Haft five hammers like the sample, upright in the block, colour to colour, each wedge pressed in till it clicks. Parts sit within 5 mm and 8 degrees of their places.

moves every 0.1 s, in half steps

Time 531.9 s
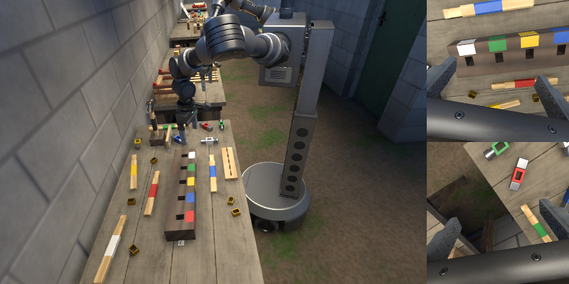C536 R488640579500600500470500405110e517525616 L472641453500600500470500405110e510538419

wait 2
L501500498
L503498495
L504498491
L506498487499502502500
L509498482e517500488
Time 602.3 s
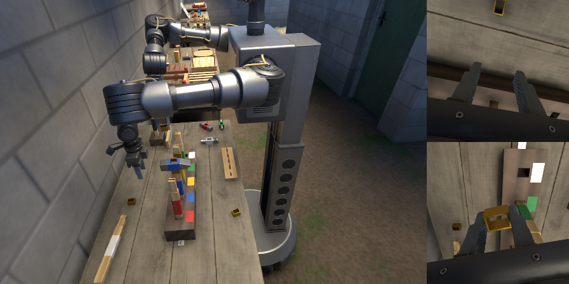C536 R443640467499600500596501527031e441546523 L420667422500600500493500600046e448565378

R574452436501530498500 L438594485
R570466439500528500500 L440596486499498502500
R555482456500522500500 L444594483
R537494474500514500500e514490467 L447586485
R519502489e508490484 L461564490
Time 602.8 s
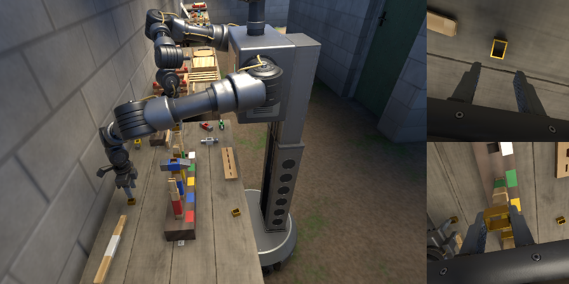C536 R458632454499600501600501506031e446541509 L405690418501600500492500600046e446583390

Re503496495 L476542495
R502500501498500499500 L490520497
L496508498
hold
hold
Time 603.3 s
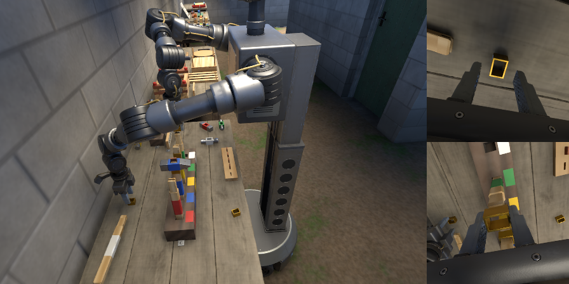C536 R459633454500600500600500505031e446541509 L402695417500600500492500600046e446588394

hold
R498504499 L501506503
R498510499 L503516504501498498500
R498518499 L504530502
R498524499501500498500 L502536501
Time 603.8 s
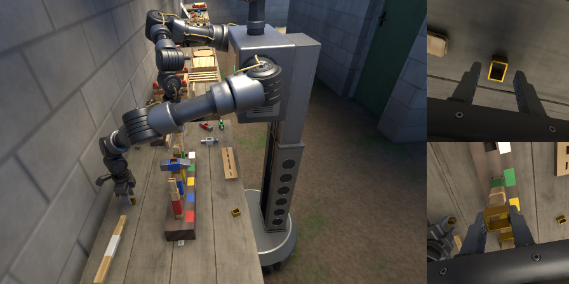C536 R459635453500600500600500505031e446543508 L402700417501600500492500600046e446591396

R498534499 L502534501
R500542500 L500524500501500503460e505526503
R502550501 L500512500501500503460e504518495
R502550501 L501504498500500500460
R501540498 L500502500500500500460
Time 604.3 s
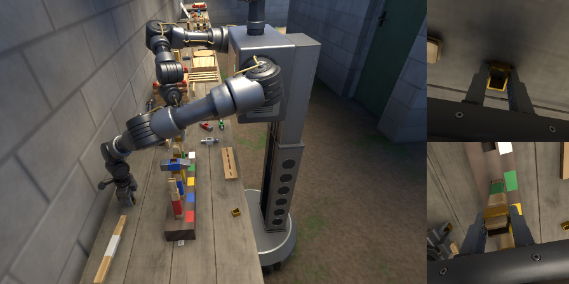C536 R459647453501600500600499505031e444551507 L402704417500600501492499600023e448596397

R500526500 L499500502500500500500
R499512502 L499500502
R499504502500500500518 L502498501
L504486497
R500498500 L506466492
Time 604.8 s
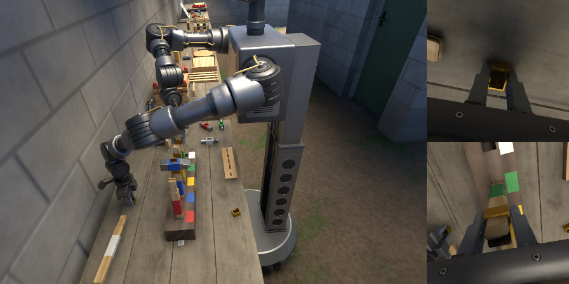C536 R458650453500600500600500505042e444554506 L403702417500600500492500600022e448596396

L519440480
R503496499 L535418466
R503486499e502486501 L550406458
R503472499e503474504 L558406455
R499450502e505460507 L560406454
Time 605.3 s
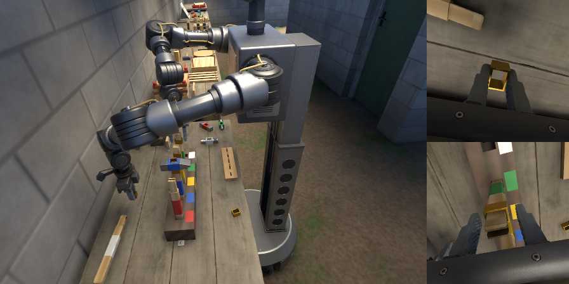C536 R459645453500600500600500505049e444551506 L413681408499600501492499600022e450579375

R497434505500500500507e508446515 L562408455
R490442524e500456531 L566410456
R482462547e490472553 L568410457
R477494578e479494574 L568410457
R482520600e476508591 L569414458499502497500
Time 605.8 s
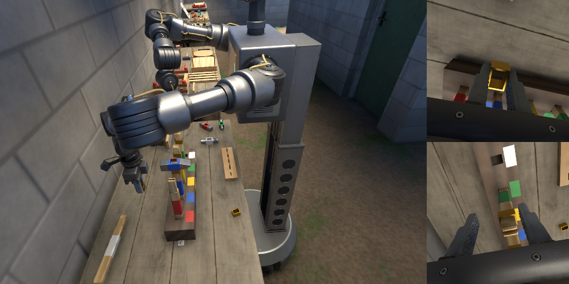C536 R455637465500600500600500505056e443543517 L430658396499600501492499600022e461562354

R489534613 L571414459
R498538613 L573416460e563442444
R506542610 L577418462501502498500
R509544609 L581422462
R512546608502496501500 L586430469499502497500e570448456
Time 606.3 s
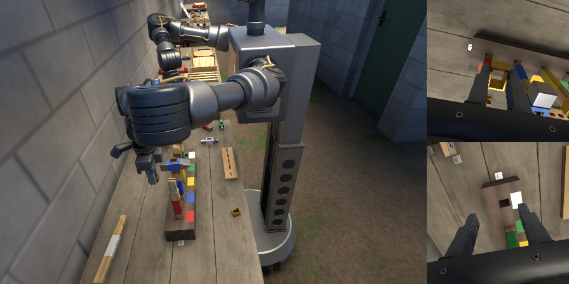C536 R455647494500600500600500506056e438550543 L449637386499600501494499600022e478549339

R514546607502488501500 L587446478e563452466
R517548606500480500500 L571472492e542474478
R519552607500474500500 L551494500
R521554604500470500500 L525502503
R523556603500468500500e528550598 L508502502
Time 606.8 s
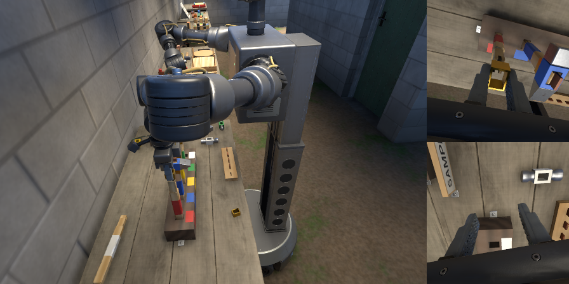C536 R460659518500600500597500523056e441561568 L463632384500600500494500600022e488543333

R525556599500468500500e534550599 L502500501500502500500
R529558599500468500500e546552602 L502500501e500498500
R533560596500468500500 L502500501500500500500
R536562595500468500500
R538564590502468501500e583572608
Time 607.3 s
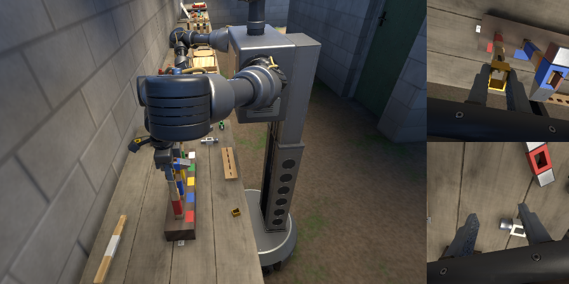C536 R469676546500600500585500552056e454575595 L463632385500600500495500600022e488543333

R543566585502468501500e590566598
R550566580500470500500 L500498500
R552562570500474500500
R546550551500484500500
R532534531499492502500
